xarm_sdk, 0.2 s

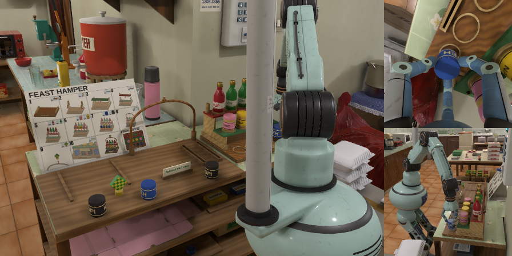R 376 -391 87, 0 -1 -100, 100 -3 0, 43, tips 0 -31 146, 25 14 146, -25 14 146. Base. Camera -491 666 634, 75 -52 -40, -56 -83 3
arm.set_servo_cartesian([376.0, -390.8, 87.0, 179.8, 0.5, 88.4])
arm.set_gripper_position(255)
arm.move_thumb(0.0, -30.8, 146.2)
arm.move_index(24.8, 14.2, 146.1)
arm.move_middle(-24.9, 13.9, 146.4)
base.move(0.0, 0.0, 0.0)

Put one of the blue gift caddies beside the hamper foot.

arm.set_servo_cartesian([380.4, -387.3, 82.0, 179.8, 0.5, 88.4])
arm.set_gripper_position(167)
arm.move_thumb(0.0, -24.7, 144.2)
arm.move_index(18.8, 9.2, 143.2)
arm.move_middle(-17.9, 8.9, 143.4)
base.move(-0.2, 0.2, 0.0)
